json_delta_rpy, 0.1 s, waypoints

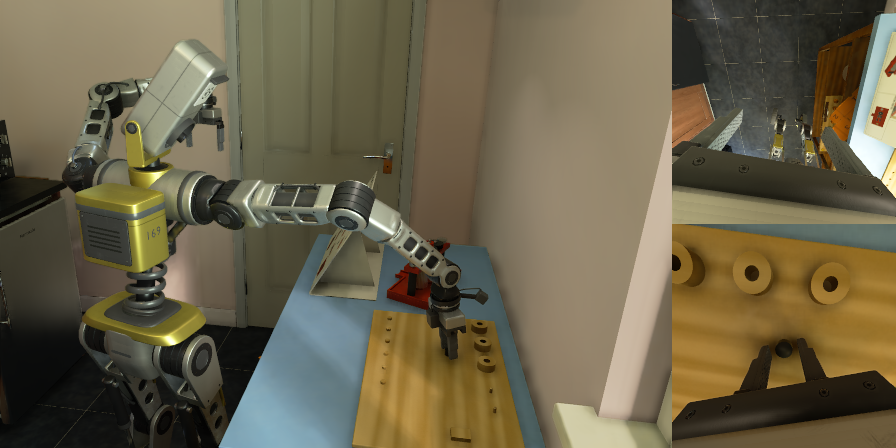R 203 -717 886, 10 -14 -99, -81 -58 0, 37. L 497 179 1227, 0 0 -100, 0 -100 0, 110. Base. Camera -961 -894 1626, 87 36 -35, 39 -92 3

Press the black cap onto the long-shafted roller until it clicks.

{"right": {"position": {"x": 0.1, "y": 0.0, "z": -0.1}, "rotation": {"roll": 0.0, "pitch": -0.1, "yaw": -0.3}, "grip": 0.00}, "base": {"forward": 0.1, "left": 0.0, "turn_left": 0.0}}
